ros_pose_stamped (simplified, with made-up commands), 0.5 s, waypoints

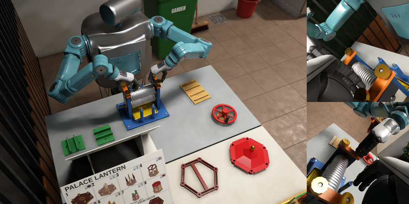R 446 -83 257, 0 0 -100, 21 98 0, 46, tips 15 16 124, 21 77 125, 4 77 125. L 443 85 243, 0 -1 -100, 26 96 -1, 21, tips 15 -26 125, 22 -61 125, 4 -63 125. Base. Camera 1345 -328 1246, -59 25 -76, 40 92 0
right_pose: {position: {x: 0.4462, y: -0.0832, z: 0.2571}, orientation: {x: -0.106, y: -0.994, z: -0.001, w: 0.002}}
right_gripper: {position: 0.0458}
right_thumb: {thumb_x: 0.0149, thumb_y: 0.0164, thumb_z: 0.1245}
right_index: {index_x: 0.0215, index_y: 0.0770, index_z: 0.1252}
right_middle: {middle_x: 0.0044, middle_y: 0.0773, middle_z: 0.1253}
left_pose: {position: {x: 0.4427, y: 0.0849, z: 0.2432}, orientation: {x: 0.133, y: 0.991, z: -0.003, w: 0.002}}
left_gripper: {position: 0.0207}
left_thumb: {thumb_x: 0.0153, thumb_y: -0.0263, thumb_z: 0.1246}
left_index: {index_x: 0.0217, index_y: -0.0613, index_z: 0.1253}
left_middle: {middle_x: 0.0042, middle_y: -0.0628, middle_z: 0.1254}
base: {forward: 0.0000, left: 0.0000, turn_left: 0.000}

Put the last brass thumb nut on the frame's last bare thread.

right_pose: {position: {x: 0.4456, y: -0.0828, z: 0.2572}, orientation: {x: -0.109, y: -0.994, z: -0.002, w: 0.001}}
right_gripper: {position: 0.0459}
right_thumb: {thumb_x: 0.0150, thumb_y: 0.0161, thumb_z: 0.1245}
right_index: {index_x: 0.0214, index_y: 0.0771, index_z: 0.1252}
right_middle: {middle_x: 0.0044, middle_y: 0.0775, middle_z: 0.1253}
left_pose: {position: {x: 0.4428, y: 0.0848, z: 0.2323}, orientation: {x: 0.133, y: 0.991, z: -0.002, w: -0.002}}
left_gripper: {position: 0.0059}
left_thumb: {thumb_x: 0.0164, thumb_y: -0.0424, thumb_z: 0.1205}
left_index: {index_x: 0.0202, index_y: -0.0520, index_z: 0.1222}
left_middle: {middle_x: 0.0040, middle_y: -0.0561, middle_z: 0.1231}
base: {forward: -0.0001, left: 0.0005, turn_left: 0.000}
